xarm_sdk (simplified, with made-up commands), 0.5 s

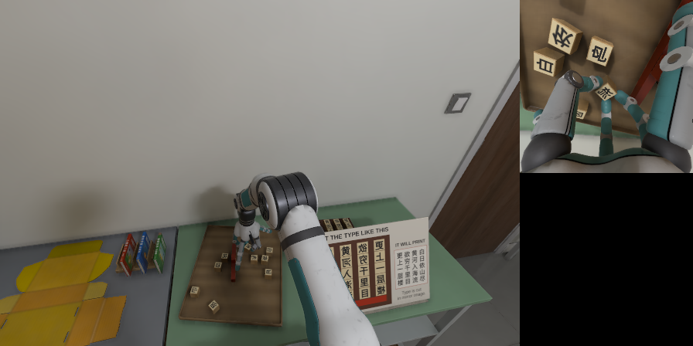R 674 88 34, 0 0 -100, 73 68 0, 29, tips 0 -22 146, 110 -36 132, 13 18 147, -13 18 146, -110 -36 131. Base. Camera 30 170 876, 80 -16 -58, -20 -98 0
arm.set_servo_cartesian([674.1, 87.6, 34.2, -180.0, 0.2, 132.8])
arm.set_gripper_position(155)
arm.move_thumb(0.0, -22.4, 146.2)
arm.move_index(109.9, -35.7, 131.7)
arm.move_middle(12.9, 17.8, 146.7)
arm.move_ring(-13.4, 18.4, 146.1)
arm.move_little(-110.3, -36.2, 131.5)
base.move(0.0, 0.0, 0.0)

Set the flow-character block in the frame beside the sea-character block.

arm.set_servo_cartesian([673.6, 87.7, 42.7, -180.0, 0.2, 132.8])
arm.set_gripper_position(70)
arm.move_thumb(0.0, -19.9, 145.2)
arm.move_index(105.9, -34.7, 135.2)
arm.move_middle(12.4, 16.6, 146.2)
arm.move_ring(-12.2, 16.1, 144.9)
arm.move_little(-105.2, -34.3, 135.8)
base.move(0.1, 0.0, 0.0)
